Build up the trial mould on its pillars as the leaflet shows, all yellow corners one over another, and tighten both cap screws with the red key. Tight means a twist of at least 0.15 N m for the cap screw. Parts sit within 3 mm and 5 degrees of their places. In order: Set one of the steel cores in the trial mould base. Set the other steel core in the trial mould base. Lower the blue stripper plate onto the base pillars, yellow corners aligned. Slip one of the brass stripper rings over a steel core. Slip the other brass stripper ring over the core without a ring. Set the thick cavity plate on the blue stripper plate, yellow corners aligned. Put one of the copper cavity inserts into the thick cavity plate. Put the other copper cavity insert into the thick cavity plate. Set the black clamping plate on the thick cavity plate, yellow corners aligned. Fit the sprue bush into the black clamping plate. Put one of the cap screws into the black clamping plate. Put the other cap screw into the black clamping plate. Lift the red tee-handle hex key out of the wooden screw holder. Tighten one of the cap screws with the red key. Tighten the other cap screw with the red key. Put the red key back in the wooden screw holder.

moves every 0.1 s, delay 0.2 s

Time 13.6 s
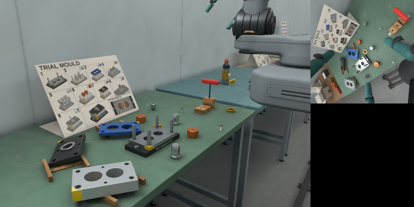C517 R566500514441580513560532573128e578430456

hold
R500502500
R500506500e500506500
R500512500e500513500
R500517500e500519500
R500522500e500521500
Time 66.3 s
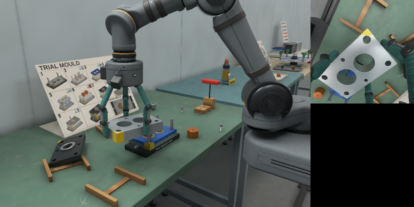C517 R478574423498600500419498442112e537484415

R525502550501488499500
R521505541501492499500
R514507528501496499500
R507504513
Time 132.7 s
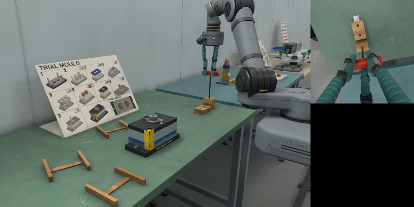C517 R568557556499600501401499516030e577488497

R484484471500493499500
R478485461500488499500
R475487457500485499500
R474489456499483500500
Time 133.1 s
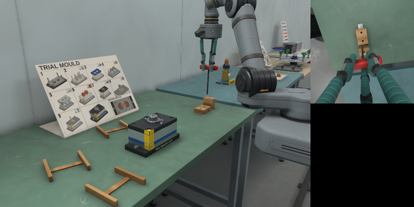C517 R562549547499600501400499508030e576485492

R475490456499482500500
R475491456499483500500
R474492456499483499500
R474493456499483499500e494499472
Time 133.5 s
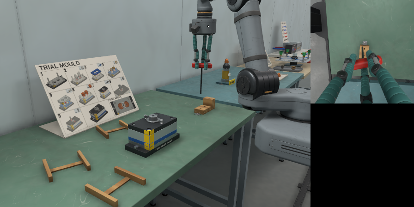C517 R551544528499600501402500482030e574480475

R474493456499483500500
R474493455499483500500
R475494456499483500500
R474495456499483500500
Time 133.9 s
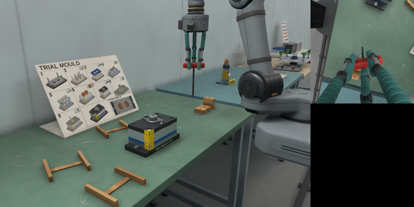C517 R540541511500600500408500460030e572479462

R474496455499483500500
R474496455499483500500
R474496456499483500500
R474497456499483500500
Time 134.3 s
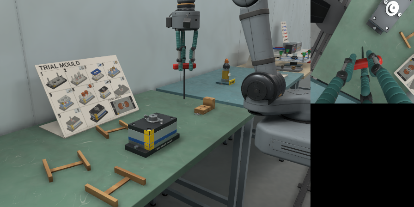C517 R527539489501600500424501435030e570478452

R474498456499483501500
R474499455499483501500
R474501455499484500500e485505483
R475504458499486500500e484506483
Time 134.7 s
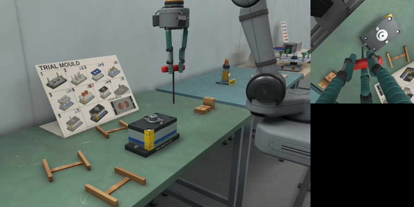C517 R517538472501600500441501420030e567478446

R480508466499491501500e489505487
R486509477500492501500
R494506490499479501500
R499502499499464501500
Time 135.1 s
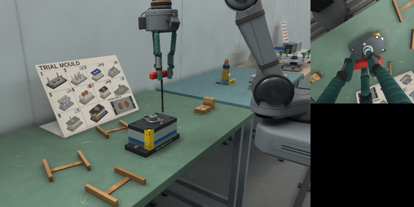C517 R506540454502600499458500409030e560481440

R501499502499457500500
R501499502499456500500
R501500502499456500500
R501500502499455500500
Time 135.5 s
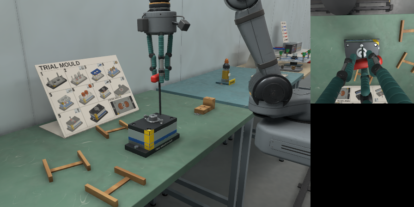C517 R505541452502600500504500400030e560480440

R500500502499455500500e499500503
R499500502500455500500
R499500501500455500500
R499500502500458500500
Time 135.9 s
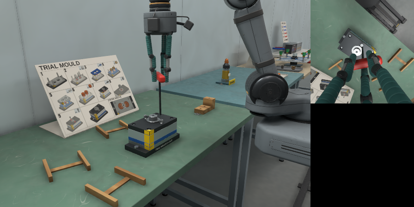C517 R505541453502600500572499431030e560480442

R500500502500474500500
R500499500
hold
hold
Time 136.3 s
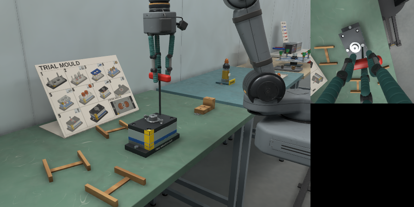C517 R505541454501600501596499473030e560479444

R502508501499500500500
R504514502499499500500
R503511501
R501506500
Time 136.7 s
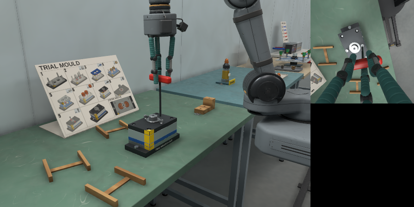C517 R505543453502600501596499473030e561479444

R500504500
R500503500500504500500
R501502499499523500500
R501500499500543500500
